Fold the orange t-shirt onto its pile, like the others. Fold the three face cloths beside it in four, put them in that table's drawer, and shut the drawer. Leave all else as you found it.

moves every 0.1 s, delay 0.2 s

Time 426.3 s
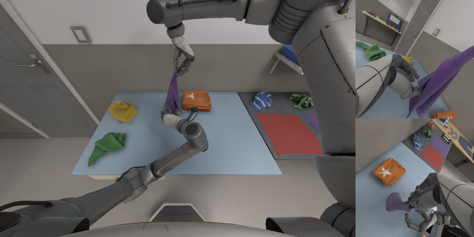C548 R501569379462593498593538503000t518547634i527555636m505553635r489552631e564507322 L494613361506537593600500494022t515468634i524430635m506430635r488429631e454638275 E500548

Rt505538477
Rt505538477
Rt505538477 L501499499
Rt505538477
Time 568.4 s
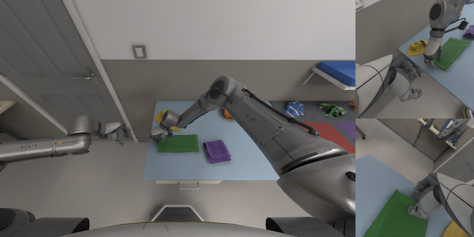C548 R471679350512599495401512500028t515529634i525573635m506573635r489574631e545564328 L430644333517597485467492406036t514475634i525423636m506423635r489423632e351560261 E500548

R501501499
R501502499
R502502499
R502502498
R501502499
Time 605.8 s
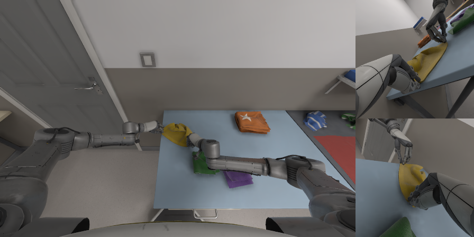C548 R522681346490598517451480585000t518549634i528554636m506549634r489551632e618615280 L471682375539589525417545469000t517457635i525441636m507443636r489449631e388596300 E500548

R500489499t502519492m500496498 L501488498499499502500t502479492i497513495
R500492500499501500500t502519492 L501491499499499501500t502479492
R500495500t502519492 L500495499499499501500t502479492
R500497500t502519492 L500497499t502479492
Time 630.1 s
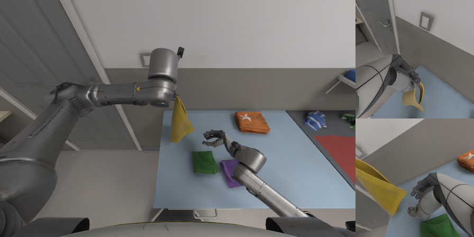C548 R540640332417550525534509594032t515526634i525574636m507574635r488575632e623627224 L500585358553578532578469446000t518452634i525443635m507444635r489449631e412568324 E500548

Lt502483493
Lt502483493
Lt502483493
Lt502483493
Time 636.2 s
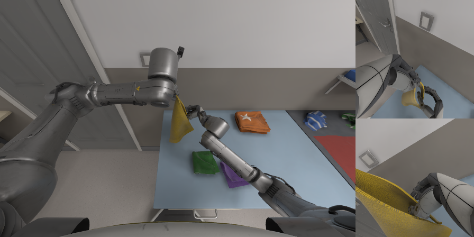C548 R511626367417546531534500594026t515530634i525571635m507572635r488572632e598636265 L500585358553578532578469446000t518452634i525443635m507444635r489449631e412567324 E500548

Lt502483493
Lt502483493
Lt502483493
Lt502483493
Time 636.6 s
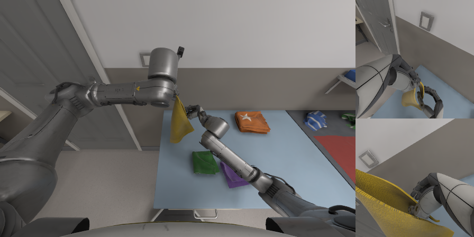C548 R511626367417546531534500594026t515530634i525571635m507572635r488572632e598636265 L500585358553578532578469446000t518452634i525443635m507444635r489449631e412567324 E500548

Lt502483493
Lt502483493
Lt502483493
Lt502483493
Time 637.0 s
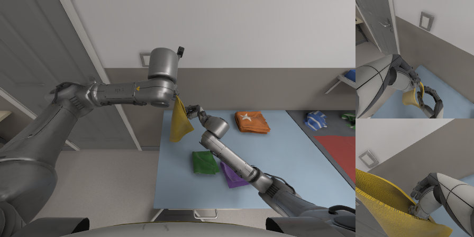C548 R511626367417546531534500594026t515530634i525571635m507572635r488572632e598636265 L500585358553578532578469446000t518452634i525443635m507444635r489449631e412567324 E500548

Lt502483493
Lt502483493
Lt502483493
Lt502483493
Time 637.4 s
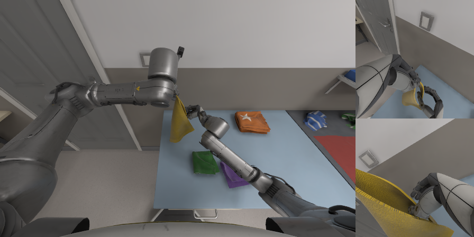C548 R511626367417546531534500594026t515530634i525571635m507572635r488572632e598636265 L500585358553578532578469446000t518452634i525443635m507444635r489449631e412567324 E500548

Lt502483493
Lt502483493
Lt502483493
Lt502483493
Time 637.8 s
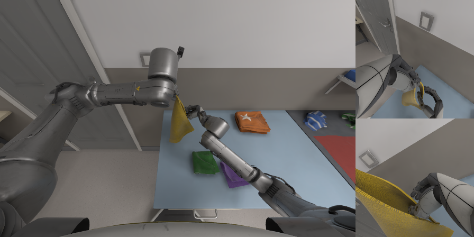C548 R511626367417546531534500594026t515530634i525571635m507572635r488572632e598636265 L500585358553578532578469446000t518452634i525443635m507444635r489449631e412567324 E500548

Lt502483493
Lt502483493
Lt502483493
Lt502483493
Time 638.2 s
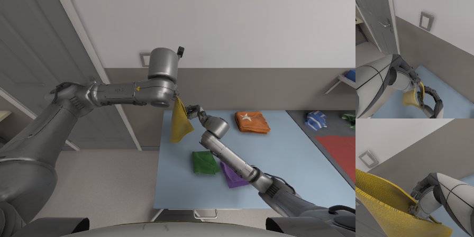C548 R511626367417546531534500594026t515530634i525571635m507572635r488572632e598636265 L500585358553578532578469446000t518452634i525443635m507444635r489449631e412567324 E500548

Lt502483493
Lt502483493
Lt502483493
Lt502483493
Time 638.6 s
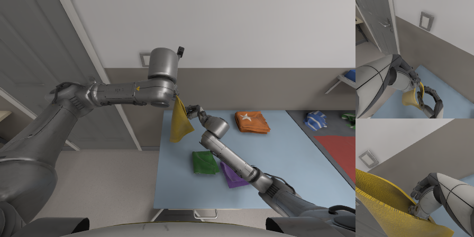C548 R511626367417546531534500594026t515530634i525571635m507572635r488572632e598636265 L500585358553578532578469446000t518452634i525443635m507444635r489449631e412567324 E500548

Lt502483493
Lt502483493
Lt502483493
Lt502483493
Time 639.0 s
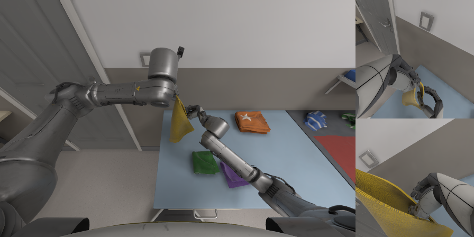C548 R511626367417546531534500594026t515530634i525571635m507572635r488572632e598636265 L500585358553578532578469446000t518452634i525443635m507444635r489449631e412567324 E500548

Lt502483493
R501500499 Lt502483493
R502502499500501500500 Lt502483493
R503505498500502500500 Lt502483493
R505508497500503500500 Lt502483493
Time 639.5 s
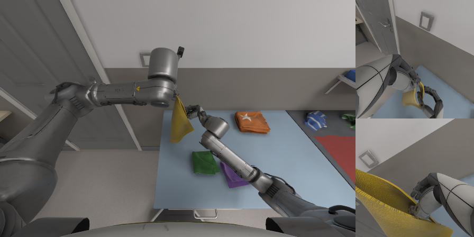C548 R512626367417546531535500594026t515530634i525571635m507572635r488572632e598636264 L500585358553578532578469446000t518452634i525443635m507444635r489449631e412567324 E500548

R506509497500503499500 Lt502483493
R506509497500503499500 Lt502483493
R506510498500504500500 Lt502483493
R506510498500504500500 Lt502483493
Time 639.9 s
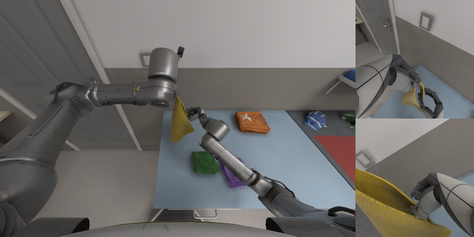C548 R514629366418546533538500593026t515530634i525571635m507572635r488572632e597638261 L500585358553578532578469446000t518452634i525443635m507444635r489449631e412567324 E500548

R506510497501503499500 Lt502483493
R506510497500503499500 Lt502483493
R507509497500504500500 L500499499501500500500t502483493
R507509497500504501500e497503491 Lt502483493
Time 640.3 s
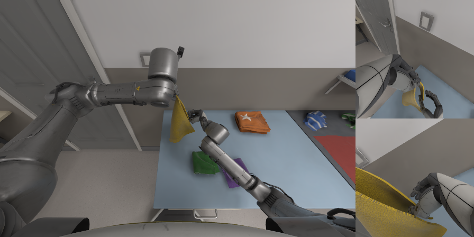C548 R517635366420547538543499590026t515530634i525571635m507572635r488572632e594641255 L500585358553578532578469446000t518452634i525443635m507444635r489449631e412567324 E500548

R506510497500503500500e497503491 Lt502483493
R506510498500503500500e496503492 Lt502483493
R506509498500503500500e495504492 Lt502483493
R505506498 Lt502483493
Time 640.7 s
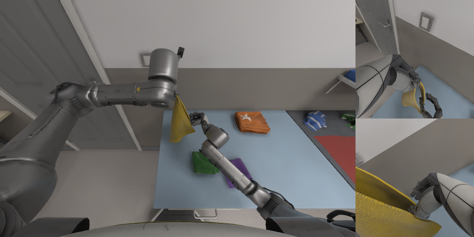C548 R519638365422547541547500588026t515530634i525571635m507572635r488572632e593642252 L500585358553578533578469446000t518452634i525443635m507444635r489449631e412568324 E500548

R503503498501502500500 L499499498t502483493
Lt502483493
Lt502483493
Lt502483493
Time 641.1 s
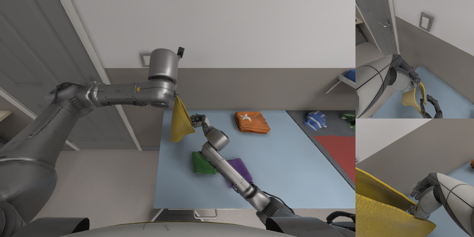C548 R522642365423546545550500587026t515530634i525571635m507572635r488572632e591644248 L500585358553578533578469446000t518452634i525443635m507444635r489449631e412568324 E500548

Lt502483493
L500499499t502483493
Lt502483493
Lt502483493
